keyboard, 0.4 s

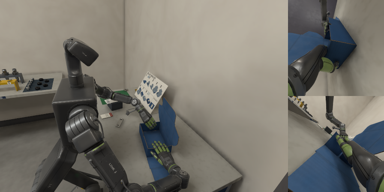R 130 770 655, -21 78 60, -35 -63 70, 30, tips 56 104 74, 26 144 96, 4 153 102, -18 145 97, -40 122 86. L 92 735 929, 59 81 -1, -21 17 96, 4, tips 15 -47 120, 21 -64 124, 4 -67 124, -12 -69 121, -28 -82 109. Base. Camera 1569, 2 45 89, 100 -5 0

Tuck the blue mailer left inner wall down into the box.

R> x4 index 0 1 -1 little 0 -1 1 L> f6 l1 x4 thumb 0 -1 -1 index 0 2 -1 middle 0 1 0 little 0 2 0
